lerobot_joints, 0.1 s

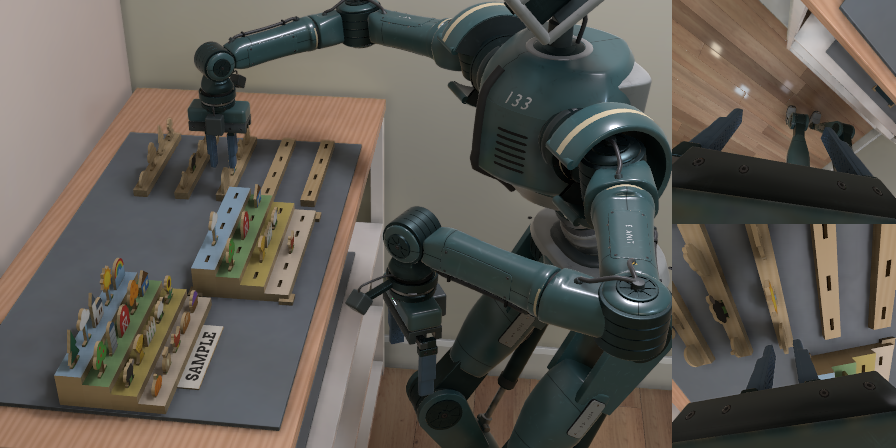R joints 76 66 -80 79 85 -87 128, 487 -459 86, 0 -1 -100, -90 43 0, 26. L joints 79 69 -79 124 -93 93 -126, 369 282 130, 0 0 -100, 0 -100 0, 110. Torso joints 369. Base. Camera 799 1442 1129, -23 -82 -53, -96 29 -2
{"right_j1.pos": 76.5, "right_j2.pos": 65.8, "right_j3.pos": -79.9, "right_j4.pos": 78.9, "right_j5.pos": 84.7, "right_j6.pos": -86.9, "right_j7.pos": 128.3, "right_grip.pos": 24, "left_j1.pos": 79.2, "left_j2.pos": 69.4, "left_j3.pos": -78.9, "left_j4.pos": 123.7, "left_j5.pos": -92.6, "left_j6.pos": 92.9, "left_j7.pos": -126.2, "left_grip.pos": 100, "t1.pos": 369.1, "forward.pos": 0.0, "left.pos": 0.0, "turn_left.pos": 0.0}

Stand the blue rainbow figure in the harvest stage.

{"right_j1.pos": 75.3, "right_j2.pos": 65.6, "right_j3.pos": -80.1, "right_j4.pos": 78.5, "right_j5.pos": 84.5, "right_j6.pos": -85.6, "right_j7.pos": 128.0, "right_grip.pos": 24, "left_j1.pos": 79.2, "left_j2.pos": 69.4, "left_j3.pos": -78.9, "left_j4.pos": 123.6, "left_j5.pos": -92.6, "left_j6.pos": 92.9, "left_j7.pos": -126.1, "left_grip.pos": 100, "t1.pos": 369.0, "forward.pos": -0.1, "left.pos": -0.1, "turn_left.pos": 0.0}
